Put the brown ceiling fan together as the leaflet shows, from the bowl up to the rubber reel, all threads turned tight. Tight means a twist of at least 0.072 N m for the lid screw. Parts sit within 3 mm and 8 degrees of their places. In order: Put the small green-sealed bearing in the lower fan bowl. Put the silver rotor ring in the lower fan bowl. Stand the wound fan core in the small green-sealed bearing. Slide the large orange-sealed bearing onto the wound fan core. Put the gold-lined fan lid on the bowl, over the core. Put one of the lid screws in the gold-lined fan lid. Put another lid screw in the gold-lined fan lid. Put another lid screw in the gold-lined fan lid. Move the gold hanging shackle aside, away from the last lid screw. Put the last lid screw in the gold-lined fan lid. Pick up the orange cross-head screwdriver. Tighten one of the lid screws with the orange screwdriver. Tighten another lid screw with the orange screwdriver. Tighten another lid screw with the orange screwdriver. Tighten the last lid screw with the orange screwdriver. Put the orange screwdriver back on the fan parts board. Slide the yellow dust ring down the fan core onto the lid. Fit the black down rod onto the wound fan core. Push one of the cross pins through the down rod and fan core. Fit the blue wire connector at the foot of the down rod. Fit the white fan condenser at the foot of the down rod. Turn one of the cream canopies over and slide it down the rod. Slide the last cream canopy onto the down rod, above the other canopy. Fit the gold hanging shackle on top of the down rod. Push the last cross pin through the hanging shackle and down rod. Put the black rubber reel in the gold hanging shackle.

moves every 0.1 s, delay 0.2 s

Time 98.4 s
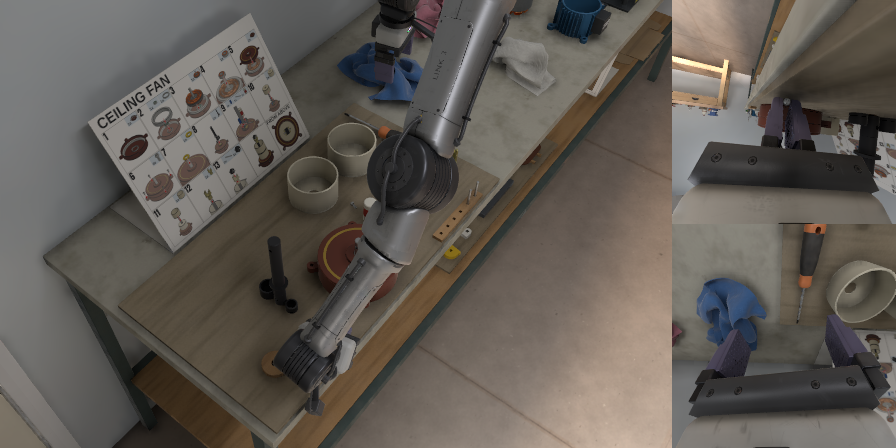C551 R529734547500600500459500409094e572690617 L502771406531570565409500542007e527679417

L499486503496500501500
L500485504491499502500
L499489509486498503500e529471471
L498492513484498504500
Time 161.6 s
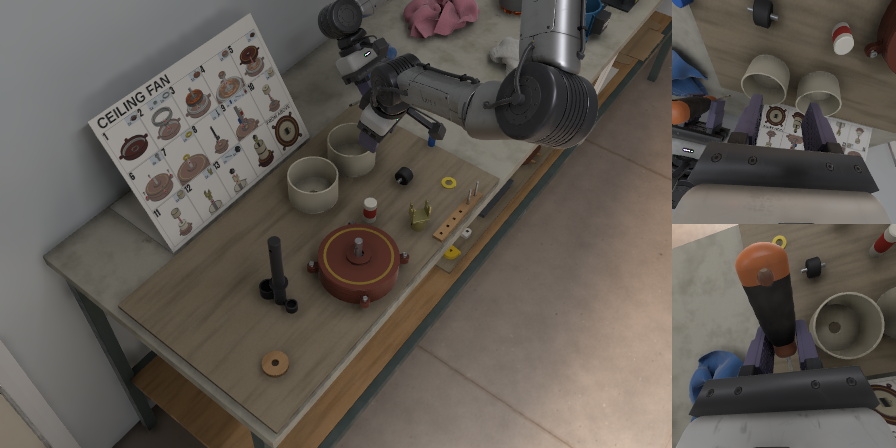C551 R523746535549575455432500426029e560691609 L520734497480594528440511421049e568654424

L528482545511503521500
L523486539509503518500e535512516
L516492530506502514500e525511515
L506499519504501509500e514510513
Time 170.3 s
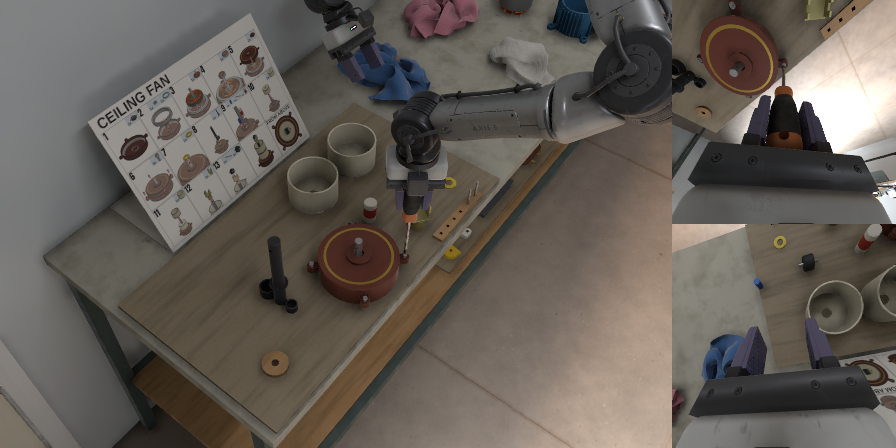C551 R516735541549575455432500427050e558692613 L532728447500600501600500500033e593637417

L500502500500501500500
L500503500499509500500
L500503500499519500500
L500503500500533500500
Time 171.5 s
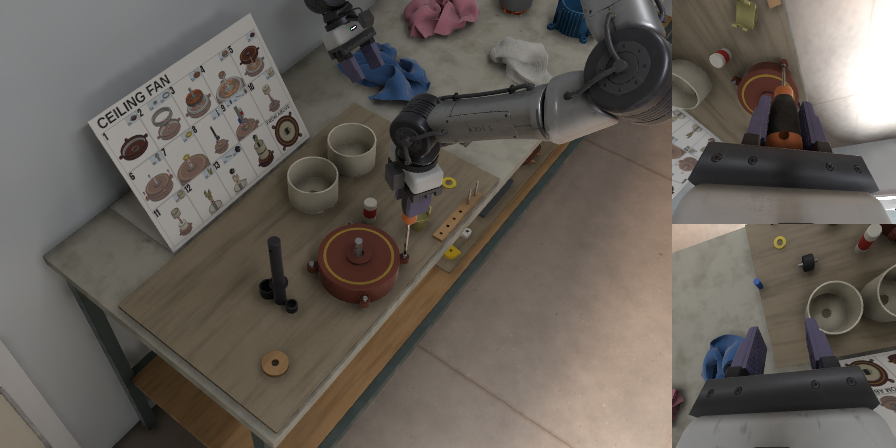C551 R516735541549575455432500427050e558692613 L532729446501600501529500404033e590635415

L500502501500554500500
L501502500500553500500e493495497
L501502500500553500500
L500502500500553500500
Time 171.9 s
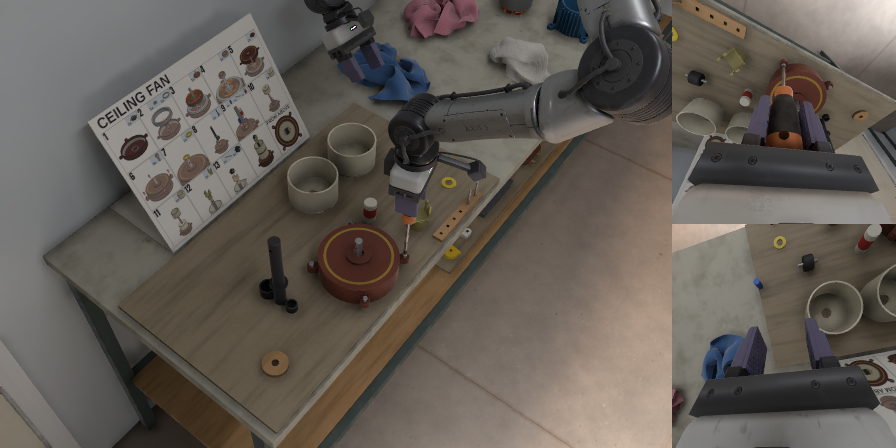C551 R516735541549575455432500427050e558692612 L532729446501600500451500413033e588633414

L501502500500553500500
L501502500500553500500
L501502501500553500500
L501502501500554500500
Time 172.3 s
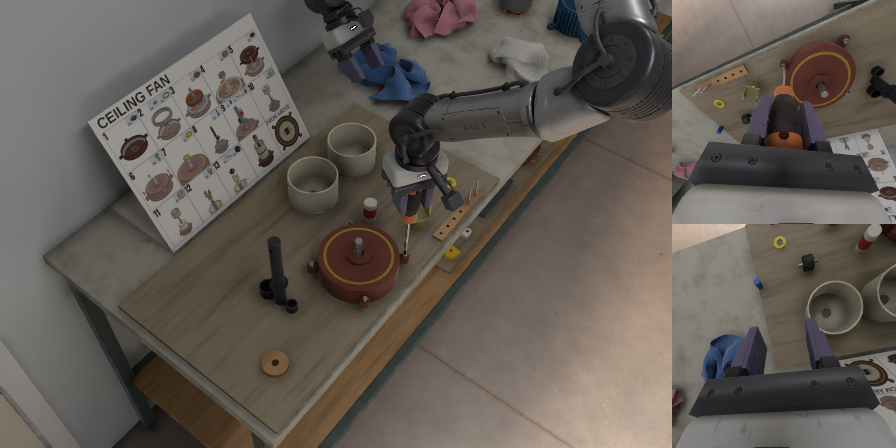C551 R516735541549575455432500427050e558692613 L532729446500600500403500475033e585631413

L501502500500554500500
L500502500500553499500
L500502500500553499500
L501502500500553500500
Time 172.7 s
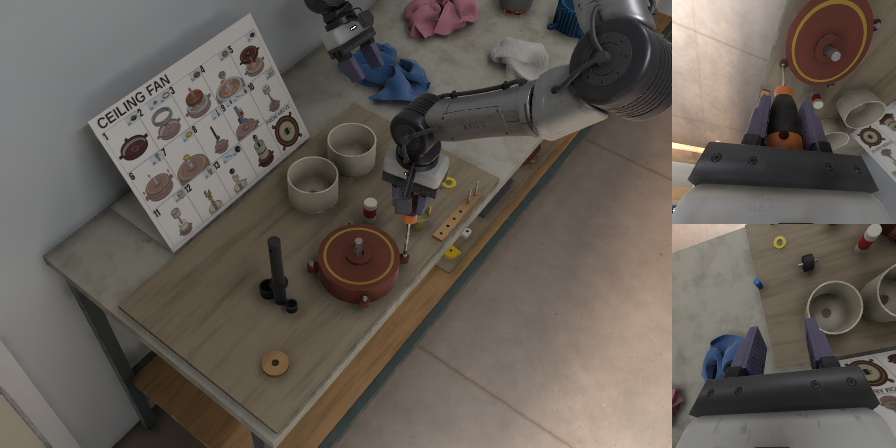C551 R516735541549575455432500427050e558692613 L532729446499600500415499553033e584630412

L502502500500554500500
L501502500499553500500
L501502500499549500500
L501502500500538500500
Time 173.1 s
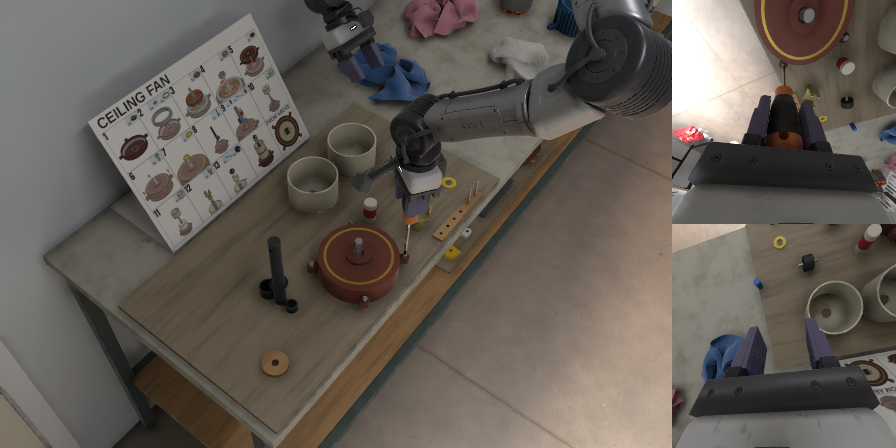C551 R516735541549575455432500427050e558692613 L532729446499600501470499595033e583629412

L500502500500526499500
L500502500499514499500
hold
hold
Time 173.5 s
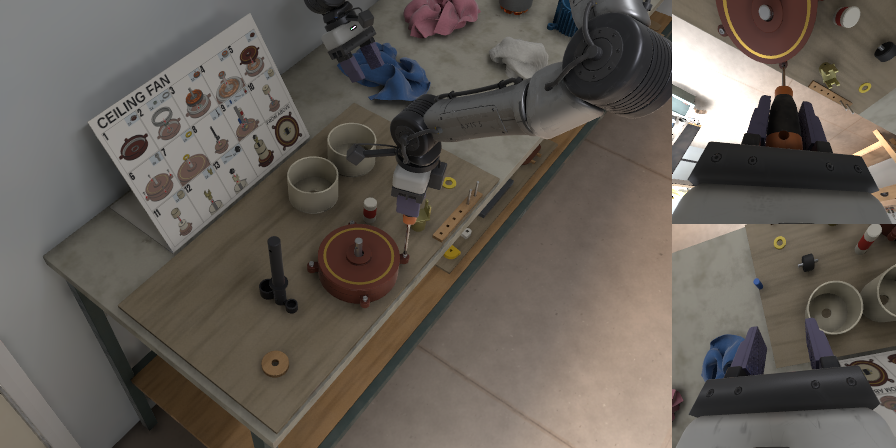C551 R516735541549575455432500427050e558692613 L531729447499600501537499593033e581628411

hold
L501500500499497500500
L501499500499493500500
L501498499500487500500
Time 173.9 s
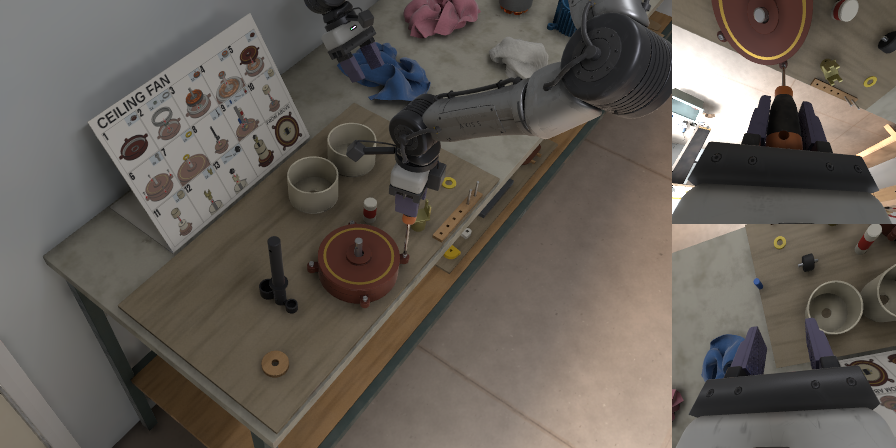C551 R516735541549575455432500427050e558692613 L531729447500600501541500591033e581628411

L500498499500479500500
L500499500499466499500
L500500500500455499500e500502501
L500501500500449500500
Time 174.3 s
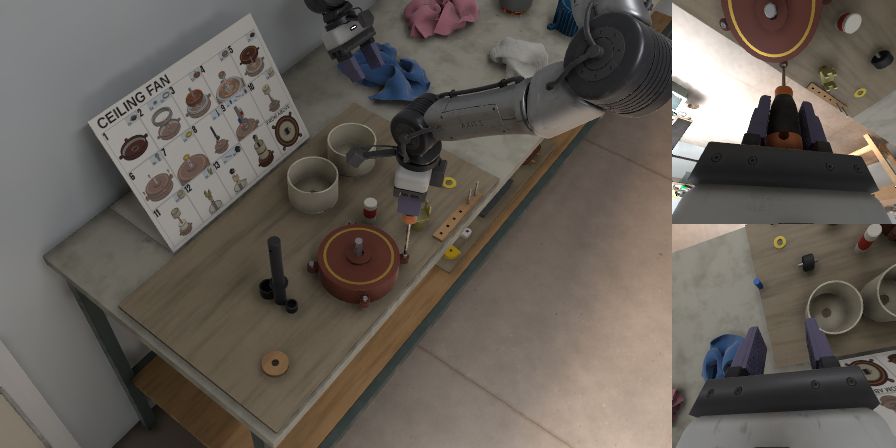C551 R516735541549574455432500427050e558692612 L532728447499600500521500598033e582628411

L501500500499447500500
L501500500499446500500
L500500500500446500500
L500500500500446500500
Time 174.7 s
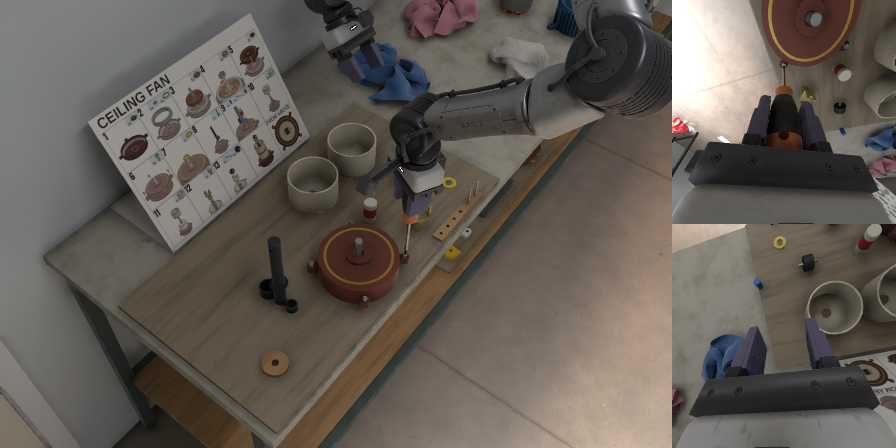C551 R516735541549574455432500427050e558692612 L532729447500600500458500591033e583629412

L500500500500446500500
L500500500500446500500
L500500500500446500500
L500500500500446500500
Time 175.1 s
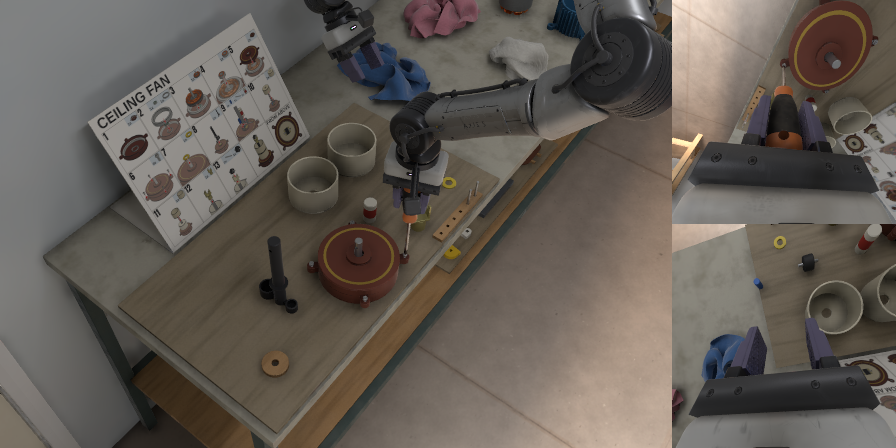C551 R516735541549575455432500427050e558692612 L532728447500600499405500531033e585630413

L500500500500446500500e501502501
L500500500500446500500
L500500500500446500500
L501500500500446500500
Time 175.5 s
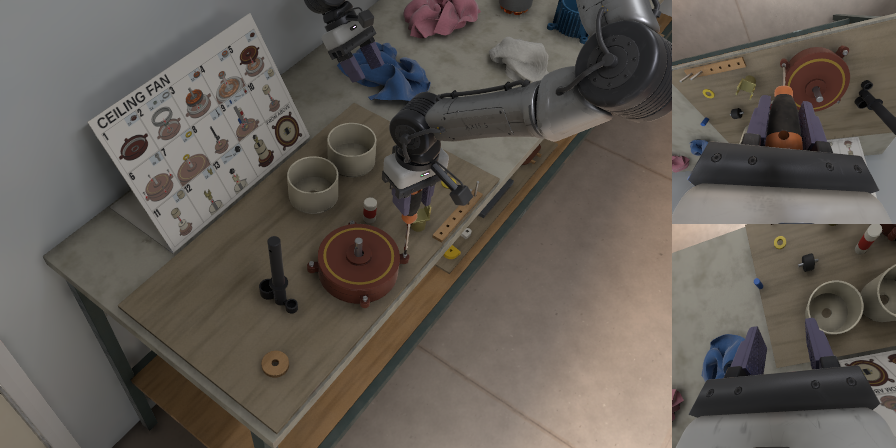C551 R516735541549575455432500427050e558692612 L532729447500600500419500442033e586632413

L500500500500446500500
L500500500500446500500
L500500500500446500500
L500499500500446500500
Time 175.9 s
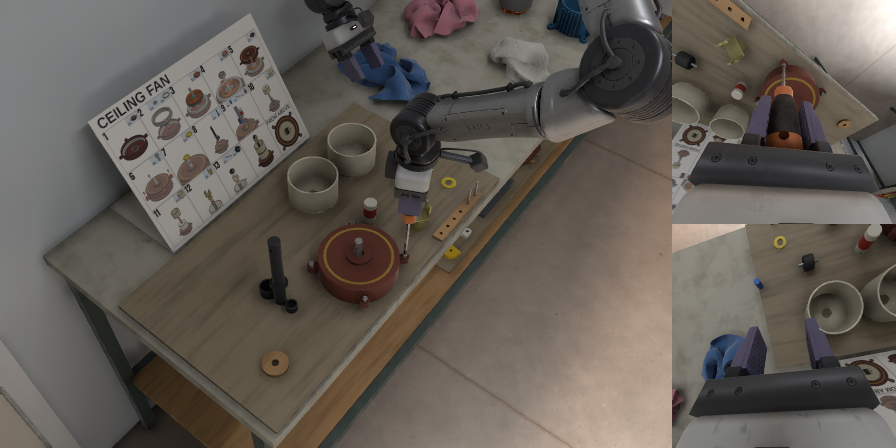C551 R516735541549575455432500427050e558692612 L532729447500600500478500403033e588633414

L499499500500446500500
L499500501500447500500
L500500500500450500500
L500500500500461500500
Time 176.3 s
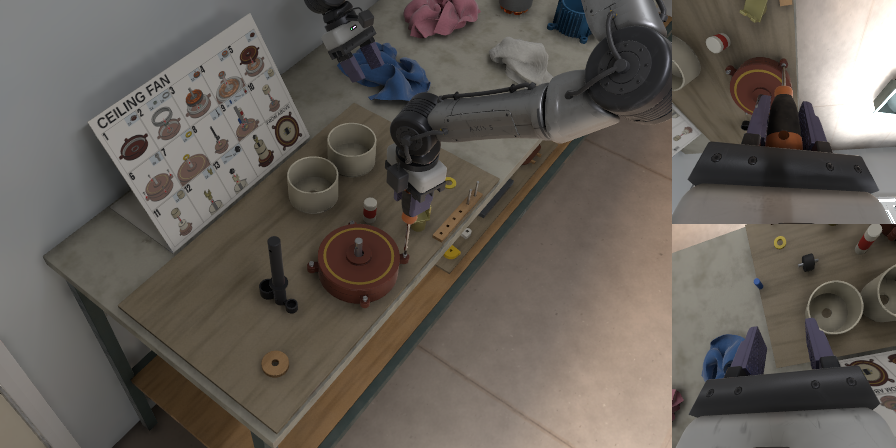C551 R516735541549574455432500427050e558692612 L532728446500600501565500424033e591635415

L500500500500474500500e500501501
L500502500499487500500
L500503500500498500500
L500503500500508500500
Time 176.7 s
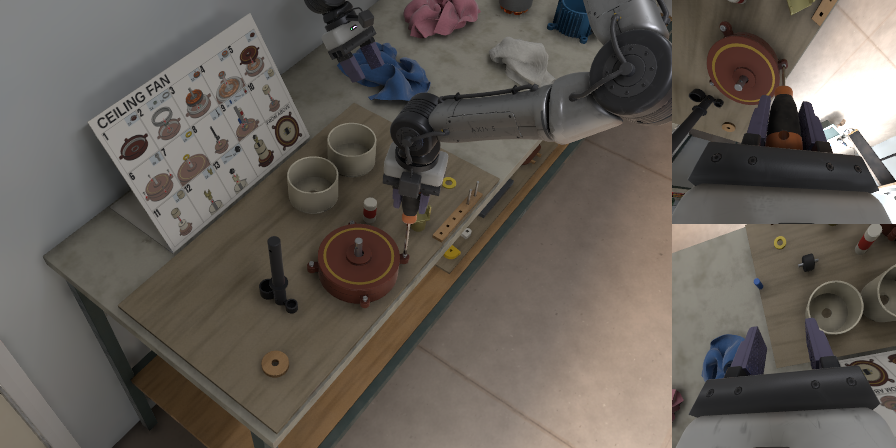C551 R516735541549574455432500427050e558692612 L532729447500600501597500474033e592636416

L500503500500518500500
L500503500500532500500
L501502500500544500500
L501502500500549500500
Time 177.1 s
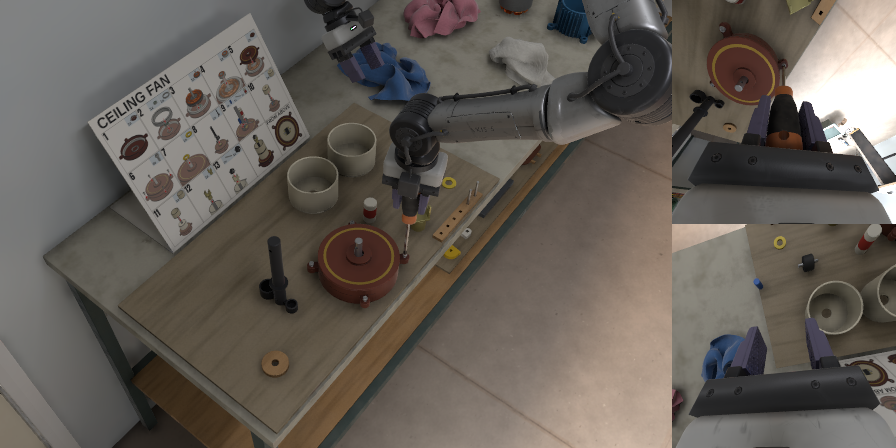C551 R516735541549575455432500427050e558692612 L532729447501600501594500465033e592636416

L501502500500550500500
L500502500500551500500
L500502500500552500500
L500502500500552500500
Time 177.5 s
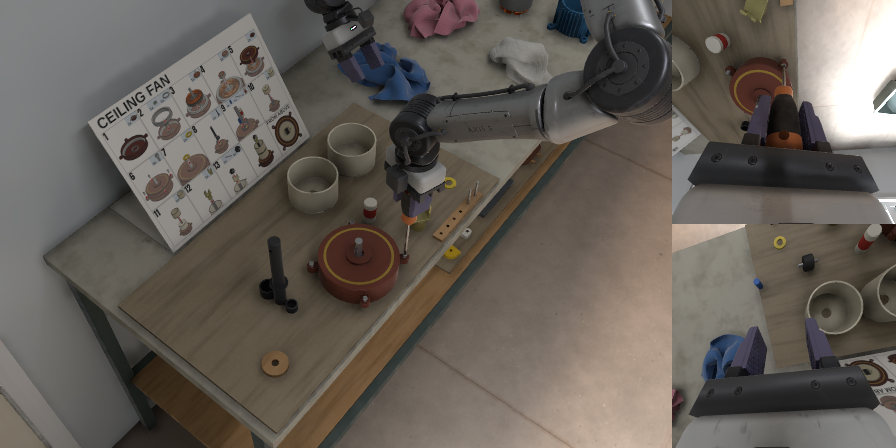C551 R516735541549575455432500427050e558692612 L532729447501600501549500413033e590635415

L501502500500552500500
L501502500500552500500
L501502501500551500500
L500502501500551500500
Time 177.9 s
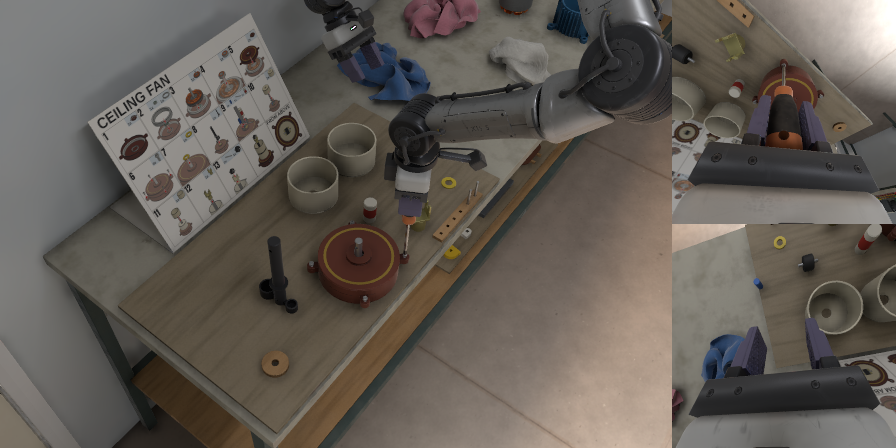C551 R516735541549575455432500427050e558692612 L532729446501600500474500403033e588633414

L500502500500552500500
L501502500500552500500
L501502500500551500500e494495497
L501502500500551500500
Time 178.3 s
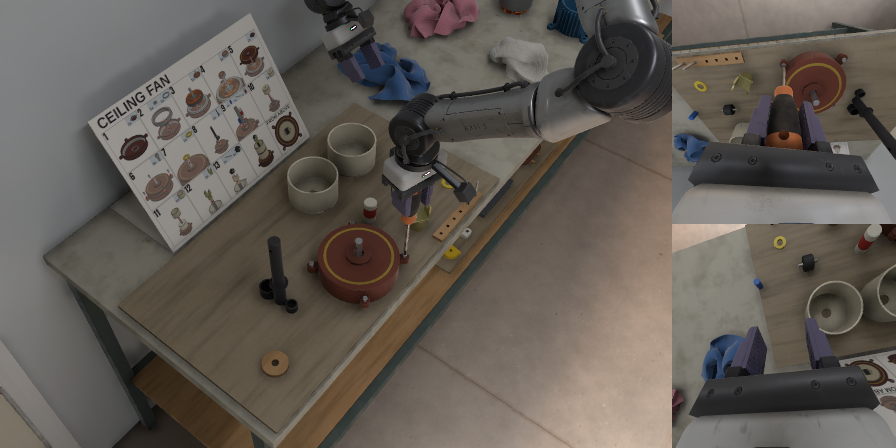C551 R516735541549575455432500427050e558692612 L532729446501600500414500449033e586632414

L500502500500552500500
L501502501500552500500
L501502500500552500500
L501502500500551500500
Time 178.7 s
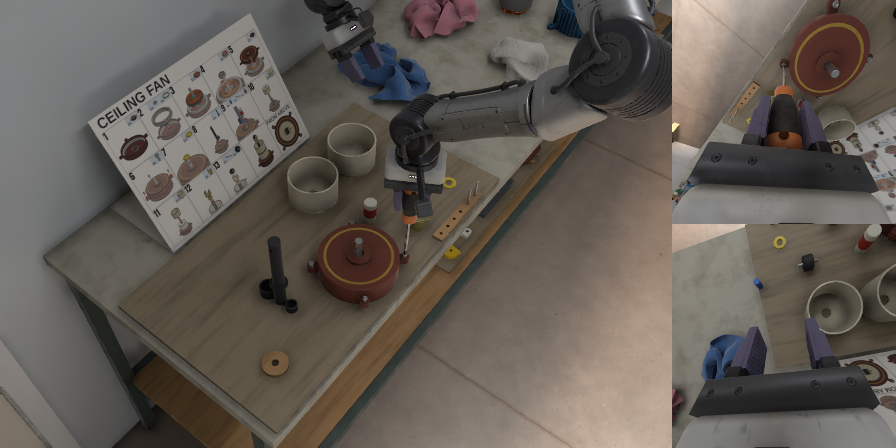C551 R516735541549575455432500427050e558692612 L532729446500600500403500523033e584630412

L501502500500551500500
L501502500500551500500
L500502500499551500500
L500502500499551500500
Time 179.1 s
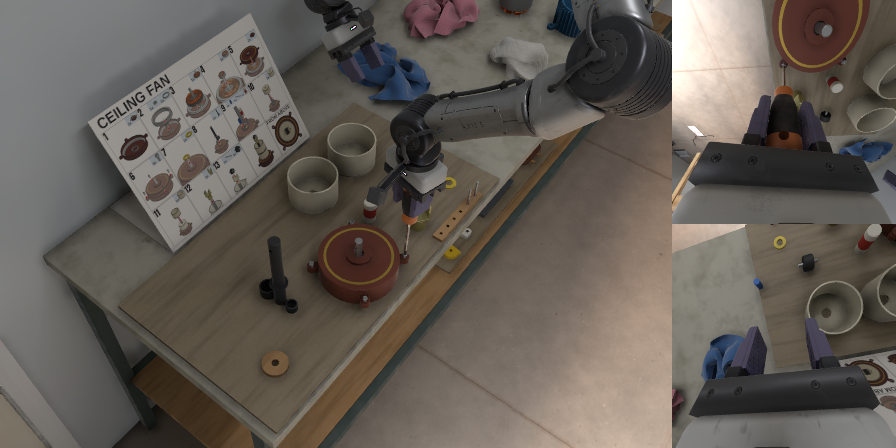C551 R516735541549575455432500427050e558692612 L532729446499600500447499585033e583629412

L500502500500548500500
L501502500500537500500
L501502500499525500500
L501502500499514500500
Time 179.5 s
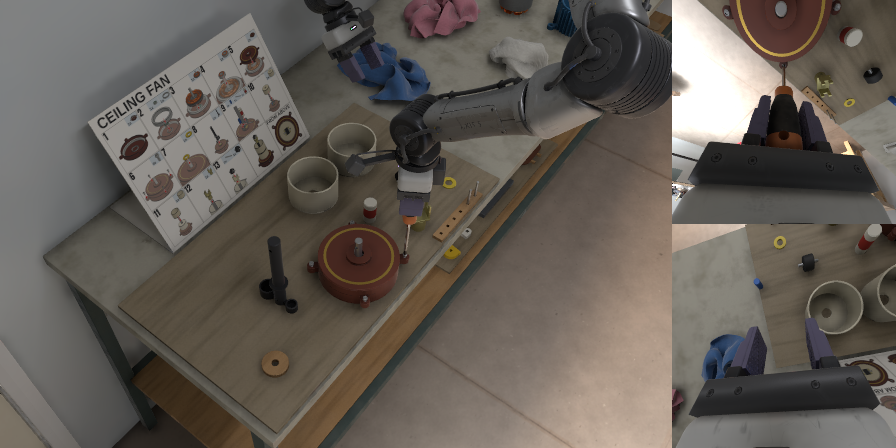C551 R516735541549574455432500427050e558692613 L532729447500600501518499598033e581628411

hold
hold
L500500500500497500500
L500499500500494500500
